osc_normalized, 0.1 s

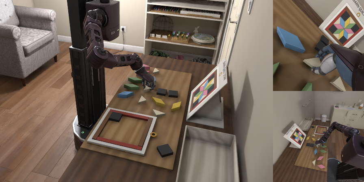R 431 -132 33, -1 0 -100, 98 19 -1, 29, tips 12 18 104, 20 60 106, 5 60 105, -8 34 52, -18 33 47. Base. Camera 920 -1322 824, -36 76 -54, 89 45 3

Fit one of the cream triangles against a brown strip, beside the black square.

[0.004, -0.015, 0.062, 0.000, 0.000, 0.000, 0.64, 0.000, 0.000, 0.000, 0.000, 0.000, 0.000, 0.000, 0.000, 0.000, 0.000, 0.006, -0.006, -0.001, 0.007, -0.003, 0.000, 0.000, 0.000]
